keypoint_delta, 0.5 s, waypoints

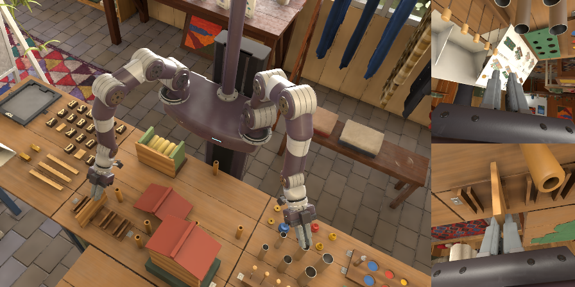R -413 1251 655, -28 83 -49, 87 0 -49, 9. L 365 1070 412, 26 65 -72, 94 -1 33, 14. Base. Camera 1352, 5 80 60, 100 -6 0

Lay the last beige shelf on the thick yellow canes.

R501442503508498493493499503 L500500500 B500500500
